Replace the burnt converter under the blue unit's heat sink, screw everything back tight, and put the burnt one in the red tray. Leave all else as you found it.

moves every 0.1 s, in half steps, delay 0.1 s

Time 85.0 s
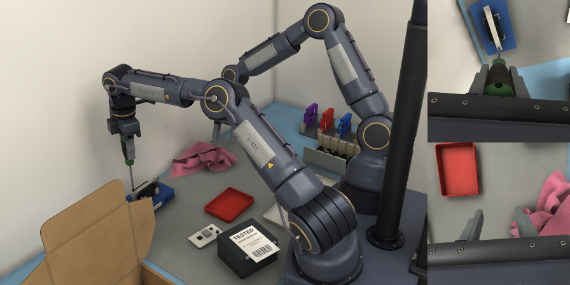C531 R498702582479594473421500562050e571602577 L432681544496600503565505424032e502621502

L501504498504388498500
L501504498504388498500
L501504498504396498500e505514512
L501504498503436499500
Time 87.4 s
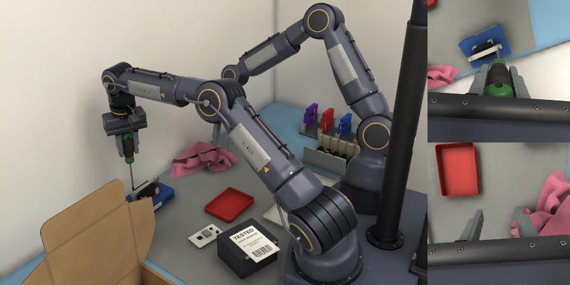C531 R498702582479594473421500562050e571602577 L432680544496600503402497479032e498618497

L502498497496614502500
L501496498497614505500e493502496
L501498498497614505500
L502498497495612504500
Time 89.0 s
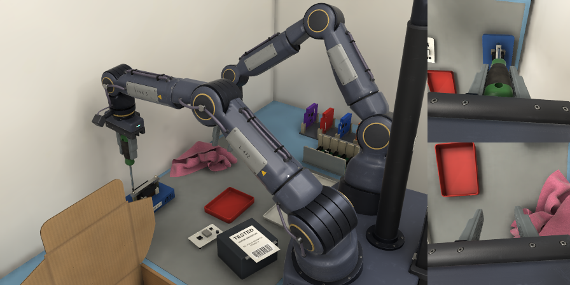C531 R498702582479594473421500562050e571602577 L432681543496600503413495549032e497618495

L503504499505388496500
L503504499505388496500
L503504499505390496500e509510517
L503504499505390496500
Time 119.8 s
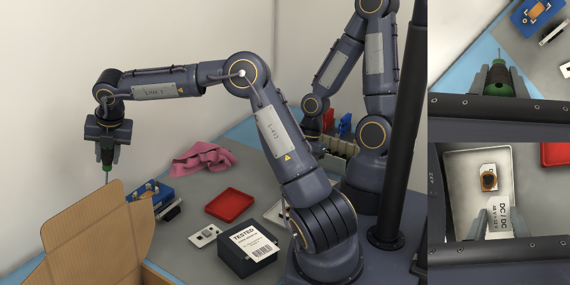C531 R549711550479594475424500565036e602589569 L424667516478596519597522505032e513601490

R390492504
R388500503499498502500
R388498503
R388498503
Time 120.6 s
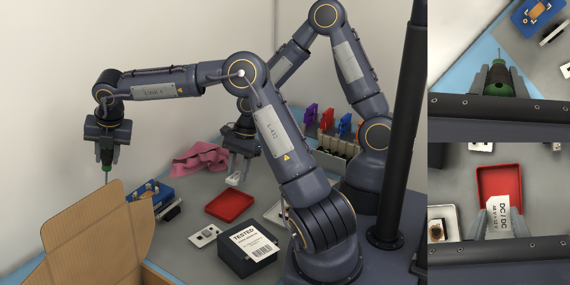C531 R501710552479594474423500564036e568599571 L423667516478596519597522505032e513601490

R388498503501498503500e428548500
R389498505
R387498504
R387498504
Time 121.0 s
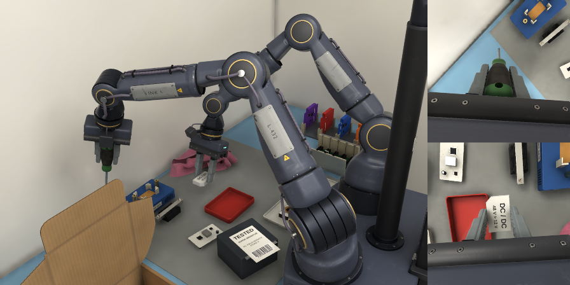C531 R476710552479594474422500563036e553609569 L423667516478596519597522505032e513601490

R387498504
R389496505
R390498504499498502500
R406500504
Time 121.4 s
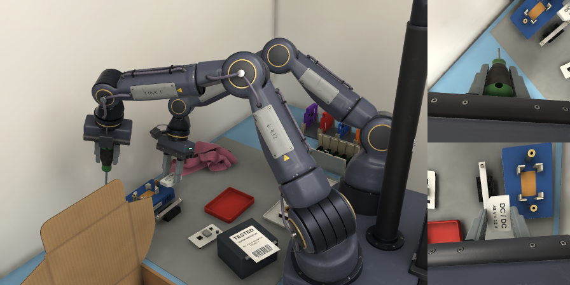C531 R452711553480594474422500562036e537625564 L423667516478596519597522505032e513601490

R417502503
R437506505
R461524503
R483530502
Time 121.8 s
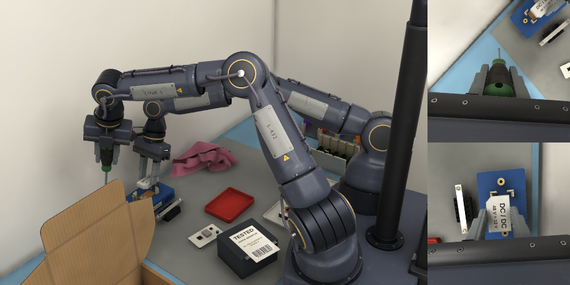C531 R438714554480594473421501562036e527643557 L423667516478596519598522505032e513601490

R497518501
hold
hold
hold
hold
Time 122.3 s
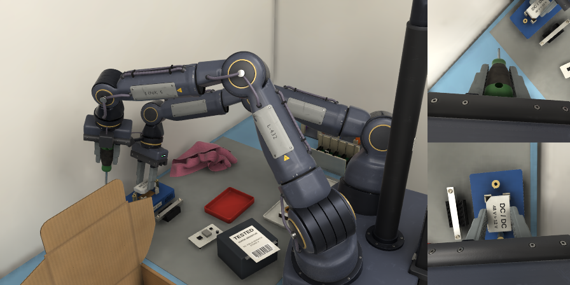C531 R437716554479594474422500562036e526645557 L423667516478596519598522505032e513601490

hold
R504496500
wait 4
R504504498
R504508498
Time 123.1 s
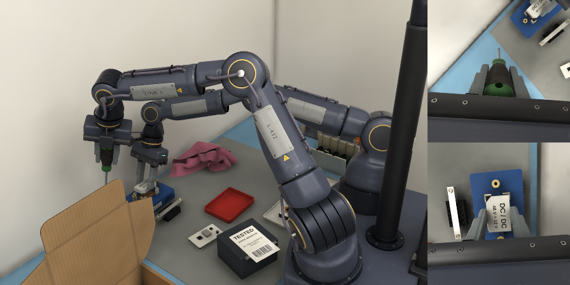C531 R438716554479594474422500562036e526645557 L423667516478596519598522505032e513601490

R503510499
R503510499
R504510500
R504508500
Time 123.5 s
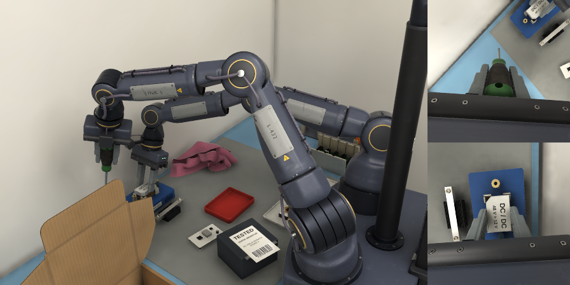C531 R438719554479594474422500562036e526647557 L423667516478596519598522505032e513601490

R503508499
R503510499
R504510500
R504508500
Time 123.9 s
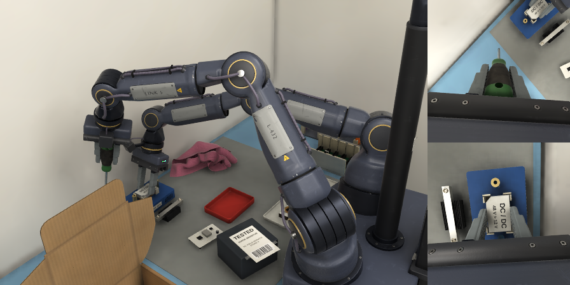C531 R438722554479594473422500562036e526648557 L423667516478596519598522505032e513601490

R503506499
R503504499
hold
hold
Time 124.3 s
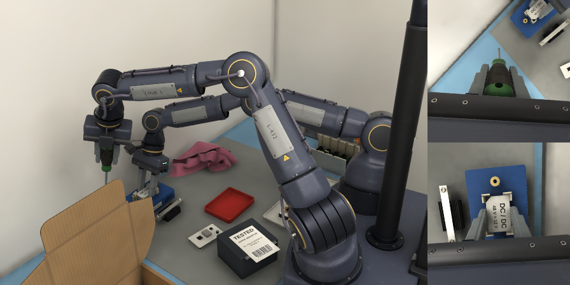C531 R438723554479594474422500562036e526649557 L423667516478596519598522505032e513601490

hold
R503498499502500501511
hold
R503498499500500500500
hold
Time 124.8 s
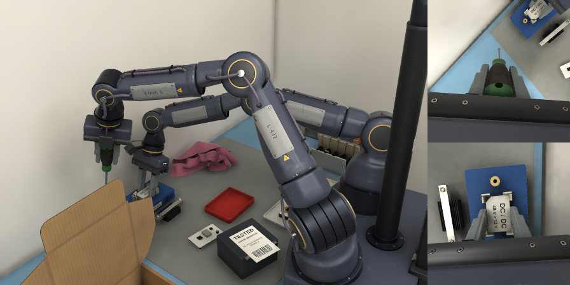C531 R438723554479594474422500562037e526649557 L423667516478596519598522505032e513601490

hold
hold
R506492501
R510474506
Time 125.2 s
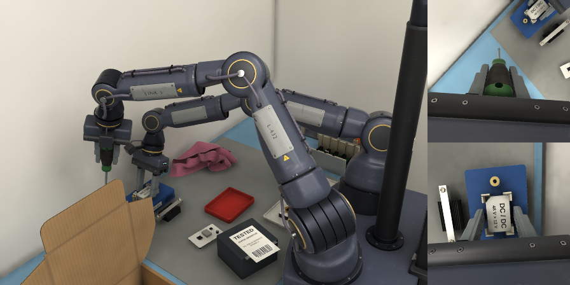C531 R438722554479594474422500562047e526648557 L423667516478596519598522505032e513601490

R517456507
R532450497
R549460479499500502500
R570476455496500502500e548408525
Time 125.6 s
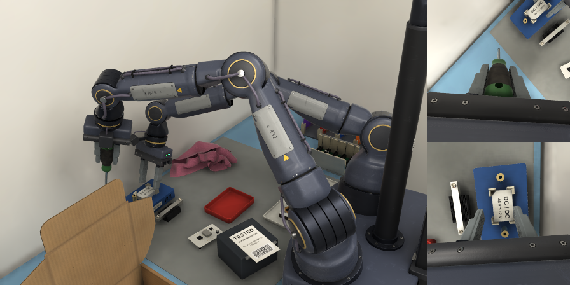C531 R443714553478594474422499562047e531635560 L423667516478596519598522505032e513601490

R579498442496500502500
R570522446496500502500
R554538457
R529546477
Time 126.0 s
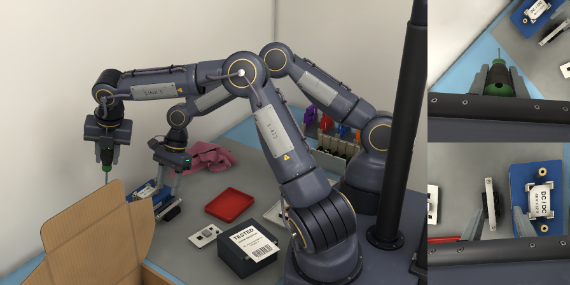C531 R457717543476593472422499562047e539622563 L423667516478596519598522505032e513601490

R511542493
R503524499
hold
hold
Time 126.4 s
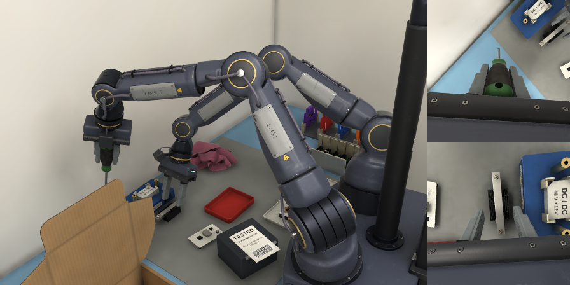C531 R458723542477593471422499562047e537624563 L423667516478596519598522505032e513601490

hold
R501500498
R499504497
R500506496
R500508496
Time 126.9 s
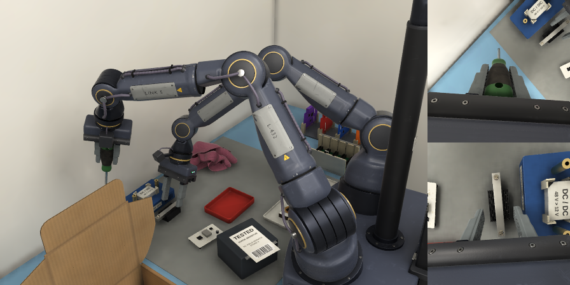C531 R458724541477593471422500562047e537625563 L423667516478596519598522505032e513601490

R499508497497500501500
R499508497
R499508497
R500508496
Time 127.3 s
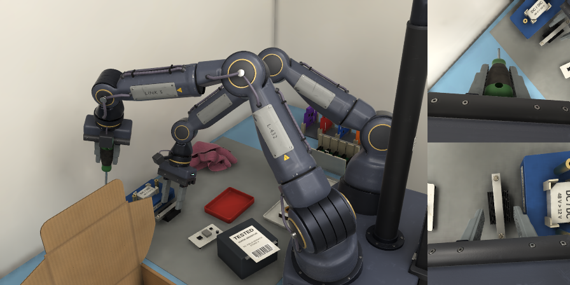C531 R458726541477593470422500562047e536627564 L423667516478596519598522505032e513601490

R500508496
R499510497
R498510496
R500508496
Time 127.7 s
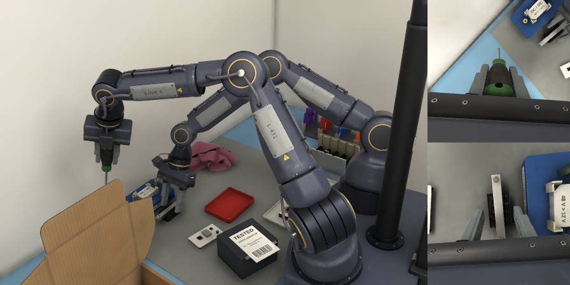C531 R457728540477593470422500562047e535628563 L423667516478596519598522505032e513601490

R500508496
R500508496
R499508497
R499506497
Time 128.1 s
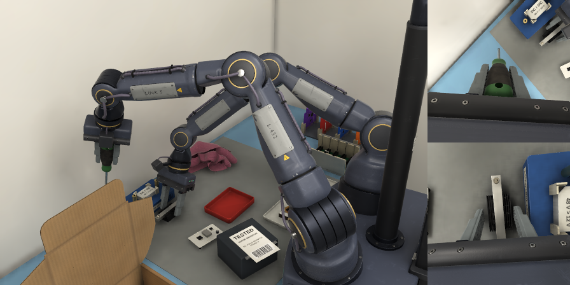C531 R456730539477593470422500562047e534630563 L423667516478596519598522505032e513601490

R501506498
hold
hold
R501498498502500501460
R501498498502500501460
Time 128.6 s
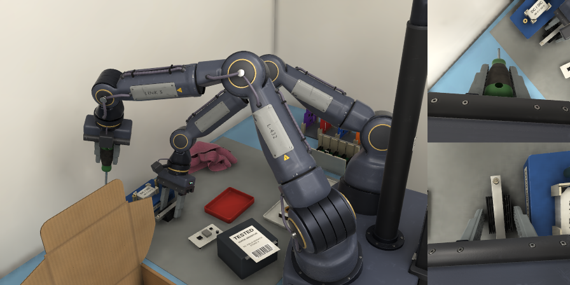C531 R456731539477593470422500562047e534630562 L423667516478596519598522505032e513601490

R503498499500498500460
hold
R502498501500500500500
R501498498500500500463
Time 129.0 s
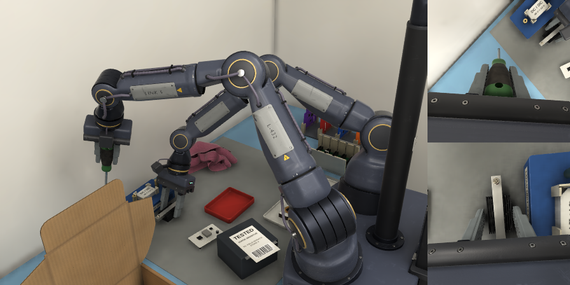C531 R456731539477593470421500562036e534630562 L423667516478596519598522505032e513601490

hold
hold
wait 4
R503486499
R502474501
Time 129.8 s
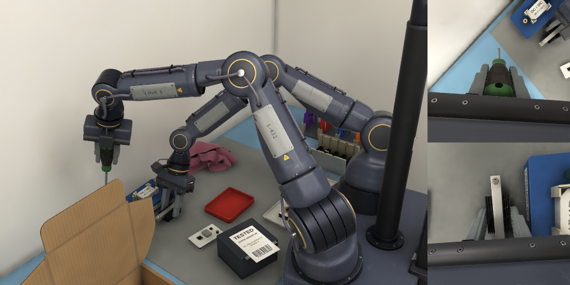C531 R456731539477593470421500562036e534630562 L423667516478596519598522505032e513601490

R495456504
R489444512
R479440520
R472448525
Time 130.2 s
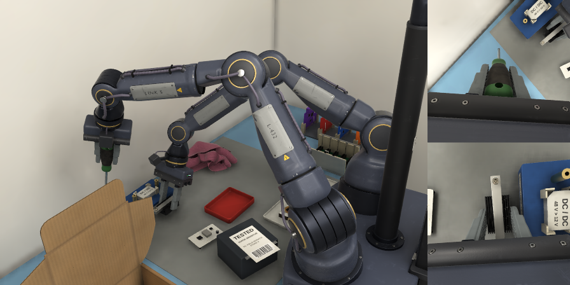C531 R454722541477593471421500562036e535626562 L423667516478596519598522505032e513601490

R461468533
R453486538
R452496539
R454496540
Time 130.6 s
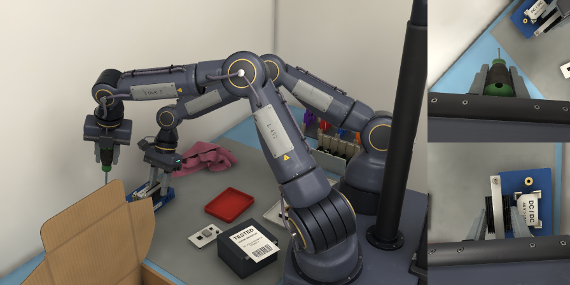C531 R445716548477593470421500561036e531635561 L423667516478596519597522505032e513601490

R464498530
R476498521
R491498508
hold
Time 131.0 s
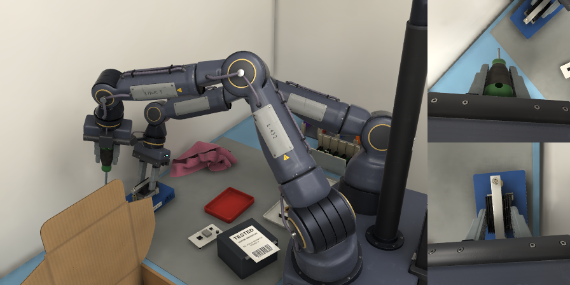C531 R438716554477593470421500562036e527644559 L423667516478596519598522505032e513601490

hold
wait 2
R503498499
R503502499
R503504499
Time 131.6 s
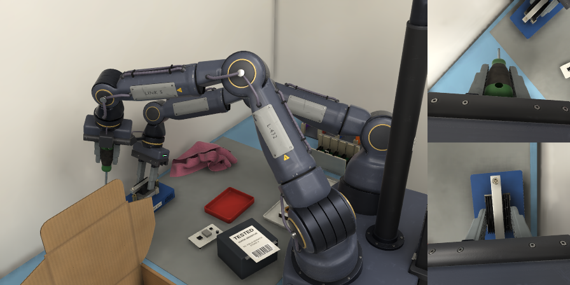C531 R438717554477593470421500562036e527645559 L423667516478596519598522505032e513601490

R503506499
R503504499
R504504500
R504504500
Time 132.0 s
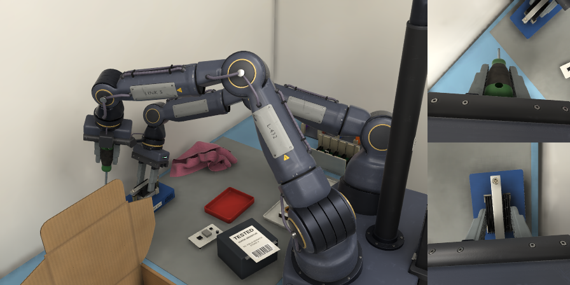C531 R438718554477593470421500562036e527645559 L423667516478596519598522505032e513601490

R503506499
R503506499
hold
R503498499
